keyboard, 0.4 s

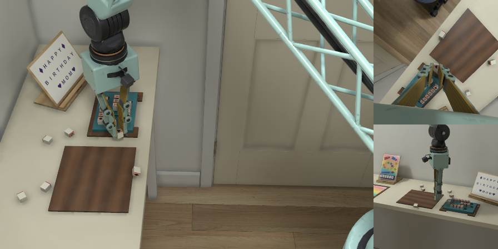R -178 962 975, 0 100 -1, -85 -1 -52, 17. Base. Camera 1035, 1 70 71, 100 -1 0

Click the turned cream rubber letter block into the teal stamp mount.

> d8 w79 e16 x8
